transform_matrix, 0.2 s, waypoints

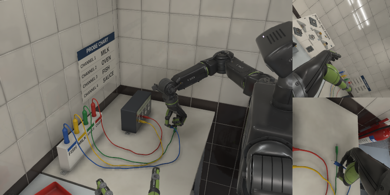R 407 -287 54, 11 39 -92, -54 -75 -38, 0, tips 18 35 106, 19 56 108, 7 44 67, -10 42 59, -22 41 54. L 325 367 378, 56 -82 13, -83 -55 11, 96, tips 15 12 123, 21 -106 124, 4 -106 125, -13 -107 122, -28 -104 102. Base. Camera 147 741 797, 31 -82 -48, -94 -35 1
right matrix: 0.832 -0.543 0.111 0.407 -0.540 -0.748 0.385 -0.287 -0.126 -0.381 -0.916 0.054; gripper: 0.000; thumb: 0.018 0.035 0.106; index: 0.019 0.056 0.108; middle: 0.007 0.044 0.067; ring: -0.010 0.042 0.059; little: -0.022 0.041 0.054
left matrix: 0.016 -0.827 0.563 0.325 0.169 -0.552 -0.816 0.367 0.986 0.108 0.130 0.378; gripper: 0.096; thumb: 0.015 0.012 0.123; index: 0.021 -0.106 0.124; middle: 0.004 -0.106 0.125; ring: -0.013 -0.107 0.122; little: -0.028 -0.104 0.102
base: 0.000 0.000 0.000

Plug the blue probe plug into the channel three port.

right matrix: 0.911 -0.402 0.089 0.426 -0.398 -0.804 0.442 -0.318 -0.106 -0.438 -0.893 0.052; thumb: 0.019 0.050 0.098; index: 0.021 0.041 0.098; middle: 0.007 0.044 0.066
left matrix: 0.017 -0.826 0.563 0.325 0.169 -0.552 -0.816 0.367 0.986 0.109 0.130 0.378
